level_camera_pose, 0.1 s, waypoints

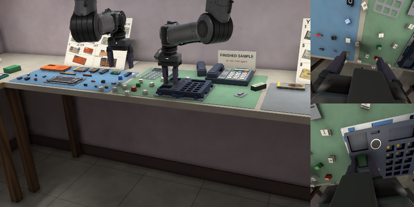R 43 455 1387, 0 100 0, 91 0 -41, 35. L -181 393 1469, 0 100 0, 91 0 -42, 94. Base. Camera 494, -2 38 93, 100 6 0
R511614597500600500591500459035 L455598617500600500591500458094 B500500500

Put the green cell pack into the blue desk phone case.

R511613597500600500591500459035
